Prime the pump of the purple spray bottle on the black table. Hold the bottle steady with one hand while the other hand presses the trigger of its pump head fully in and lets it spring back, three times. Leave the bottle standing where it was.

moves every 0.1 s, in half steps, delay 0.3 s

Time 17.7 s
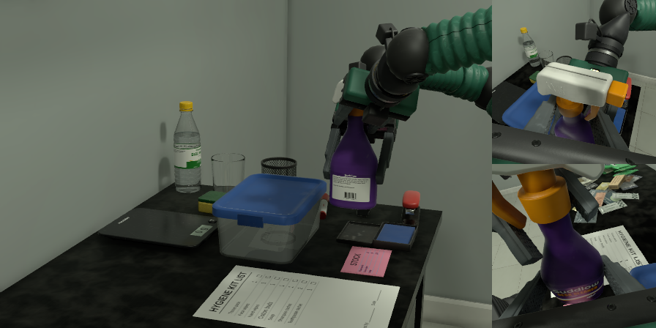C515 R544589557473562426406500534080e631565642 L545566563485553583596526501049e623513470

hold
hold
hold
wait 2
L506490487
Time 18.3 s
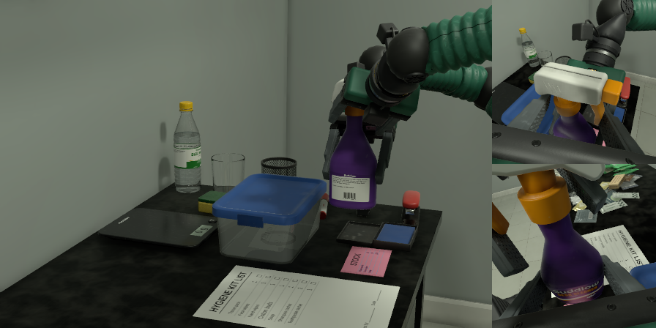C515 R544589557474562426406500534080e630565642 L545566563485553583597526500080e623513469

L508478468
L513464449
L517456436
L518454432
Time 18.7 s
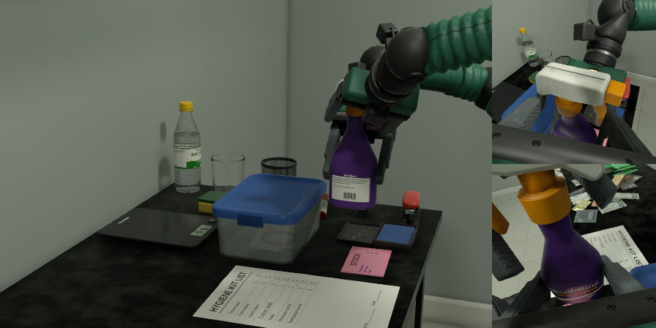C515 R544589557473562426406500534080e630565642 L545566563485553583597526500086e623513469

L516456434
R497494507500504502500 L514460441
R485494517500512502500 L511466449
R471492532500520500500 L510476466
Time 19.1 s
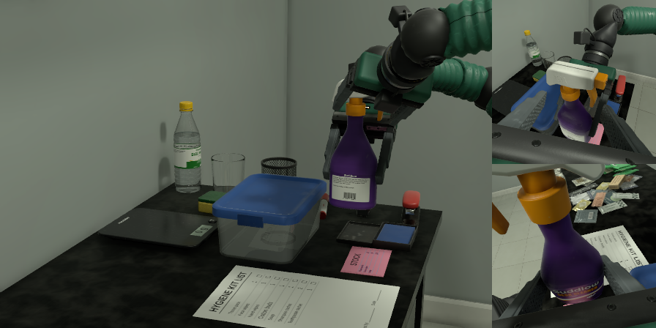C515 R544589557473562426406500534080e630565642 L547558550485553583596526501086e631509466

R459492544500526500500 L507486484
R451492554498532502500 L503494495
R448492558498536502500
R446492561500536502500e517468493
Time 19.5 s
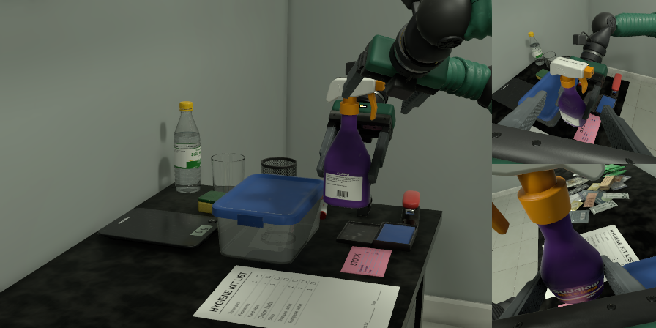C515 R540589561467562428409500541080e632564642 L549551540485553583596526501086e636506464

R444492561500536502500
R444492563500538502500
R444490563500538502500
R446490563500538502500
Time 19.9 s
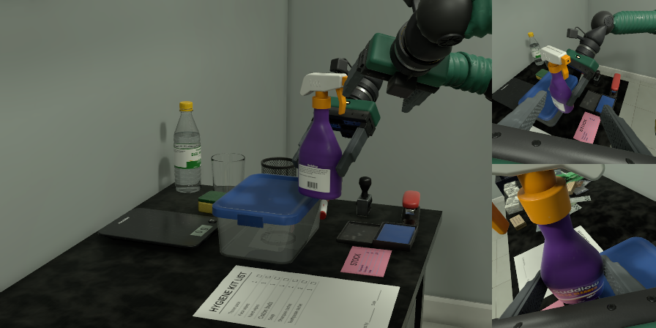C515 R529589573451561438422500562080e635559641 L549551539485553583597526500086e636506464

R446490563501538504500
R447490565501538504500
R447490565502538502500e482436471
R447490565502538502500e473430464
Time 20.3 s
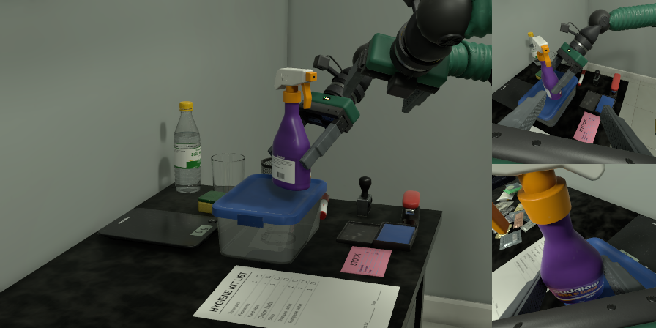C515 R516589587436561454442500581080e636551638 L549551539485553583597526500086e635506464

R448490562500536502500e468432459
R451490564500536502500e461432452
R449490564502538502500e453432444
R449490564503538504500
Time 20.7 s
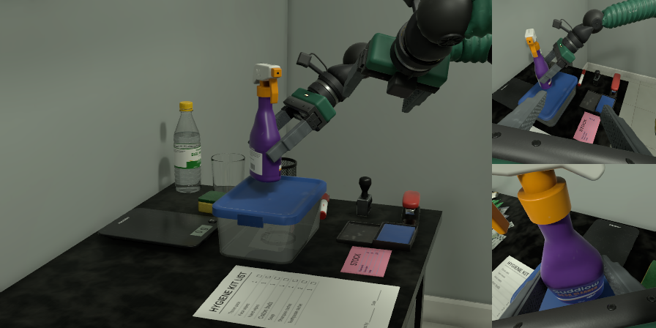C515 R504589601425561473466500594080e632539633 L549551539485553583597526500086e636506464

R451492564503538504500
R451496564502538502500
R451502564502538502500
R451508564503538504500
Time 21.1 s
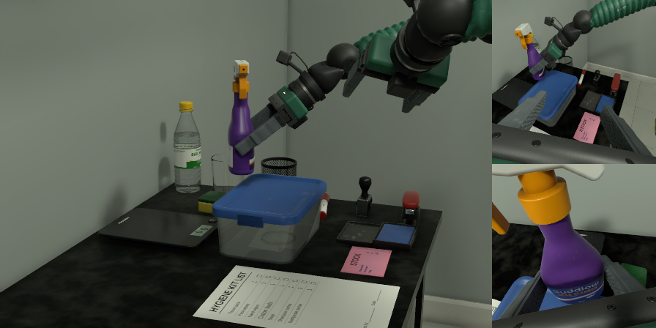C515 R492589615421561494493500600080e622526622 L549551539485553583597526500086e636506464

R451514564503538504500
R449518564502538502500
R449526564502538502500
R448534562502538502500
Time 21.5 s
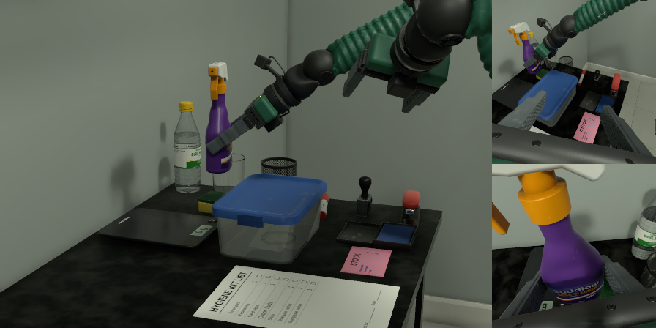C515 R480592629422560516520500598080e605519607 L549551539485553583597526501086e636506464

R448536560505538503500
R453540555505534503500
R458542546502528502500
R470542536502520502500
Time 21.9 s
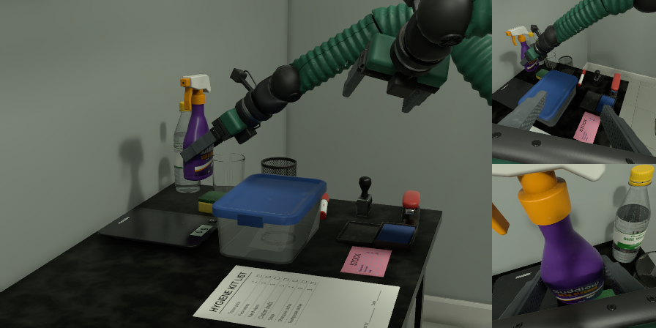C515 R469601643429561536546500589080e585525597 L549551539485553583597526500086e636506464

R482542522502512502500
R490534512
R497524505
R500512502
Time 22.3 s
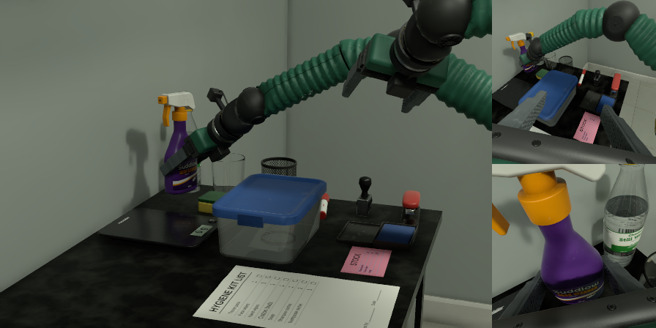C515 R459612653439561551563500577080e572542597 L549551539485553583597526501086e636506464

hold
hold
hold
hold
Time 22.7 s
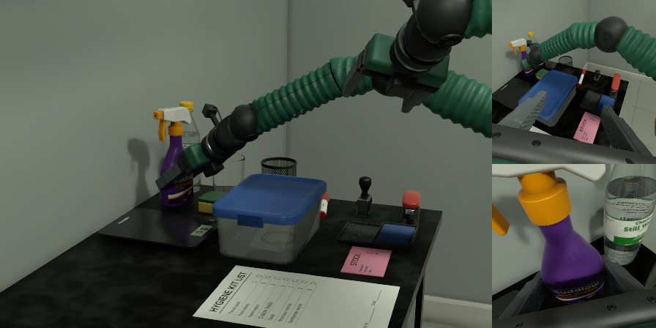C515 R457620655439560552565499576080e568549597 L549551539485553583597526500086e636506464

hold
R506490499 L506496497
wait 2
R504490497500500502500
hold
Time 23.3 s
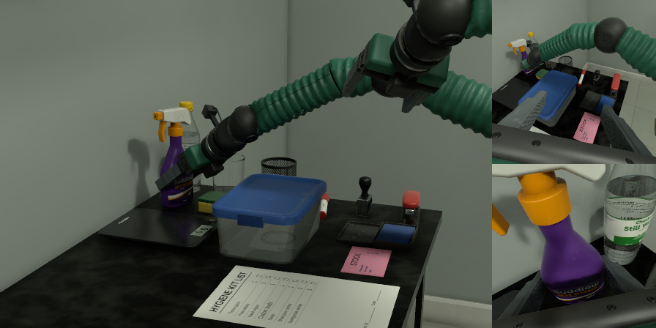C515 R457620655439560552565499576080e568549597 L549551539485553583597526500086e636506464

R504494497500500502530
hold
hold
hold
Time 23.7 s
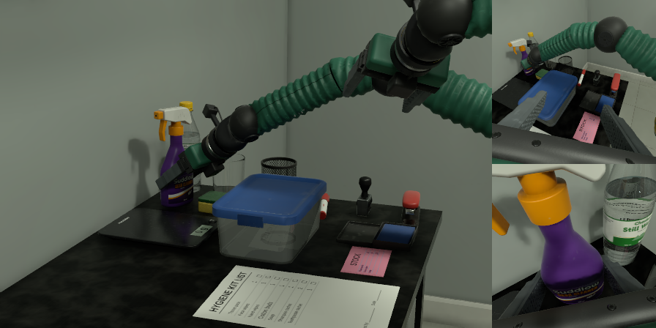C515 R457620655439560552565500576080e568549597 L549551539485553583597526500086e636506464

R504498497
R512486490 L504496499
R525474479
R537460469e516442467
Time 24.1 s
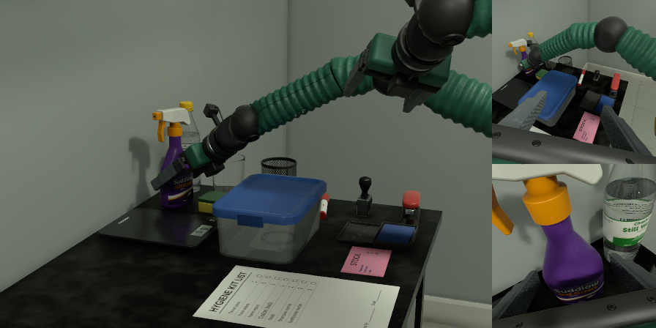C515 R457619655439559552565500576110e568549597 L550551539485553584597526500086e636506464

R548452461
R555444455
R560440452
R560440450
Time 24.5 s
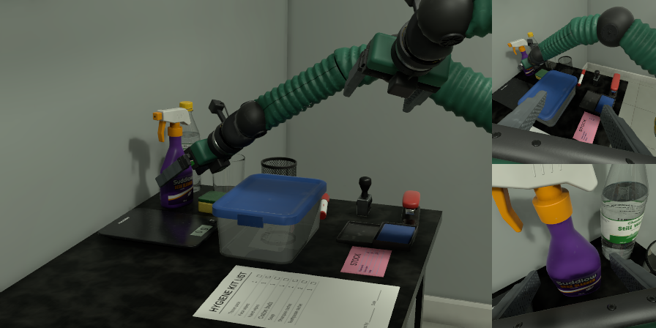C515 R461615652438559552565500576110e570540592 L550551539485553583597526500086e636506464

R558442451
R555446455
R548452461
R541460466
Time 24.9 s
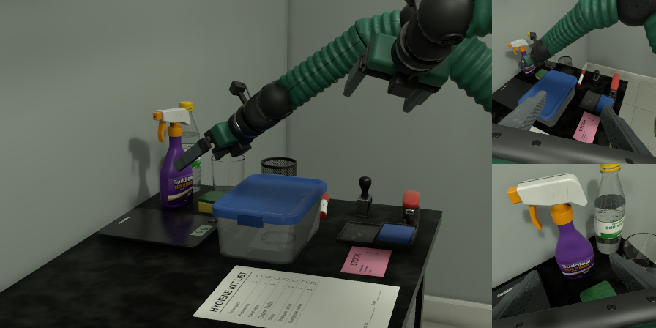C515 R473603642438559552565500576110e579524583 L550551539485553584597526500086e636506464

R533468472
R521480484
hold
hold
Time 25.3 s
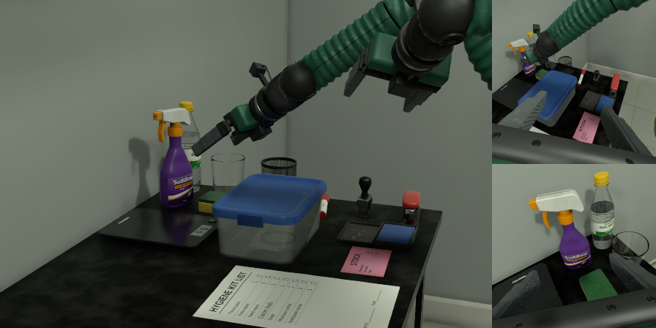C515 R483593633438559552565500576110e590514578 L550551539485553584597526500086e636506464

hold
hold
hold
R502496498
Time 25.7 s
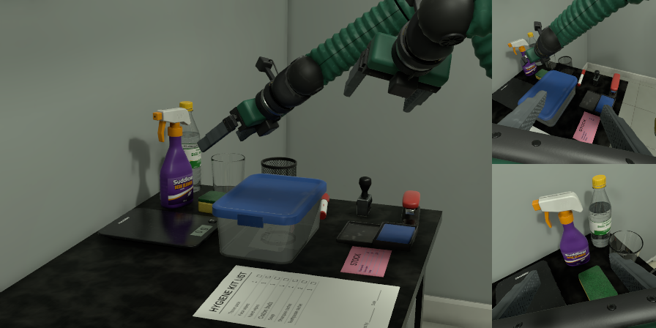C515 R485591631439559552565500576110e593512577 L550551539485553584597526500086e636506464

hold
hold
hold
hold
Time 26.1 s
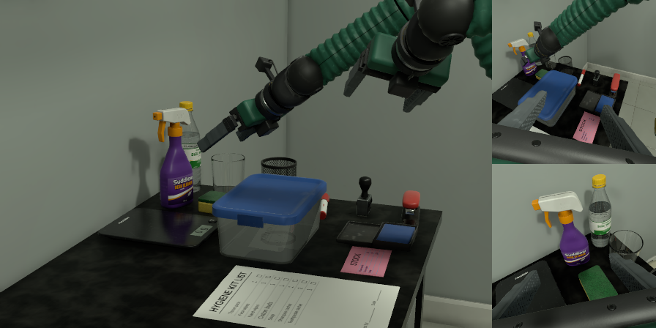C515 R485591631439559552565500576110e593512577 L550551539485553583597526500086e636506464

hold
hold
hold
hold
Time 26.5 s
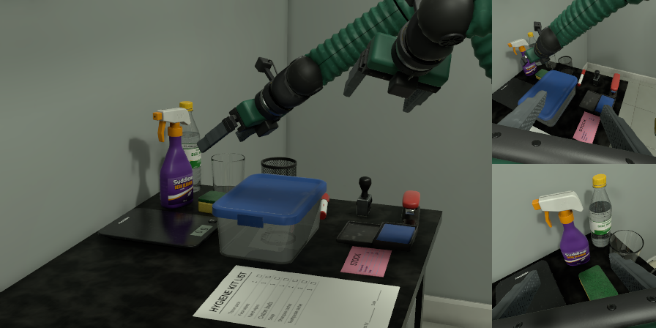C515 R485591631439559552565500576110e592512577 L550551539485553583597526500086e636506464

done
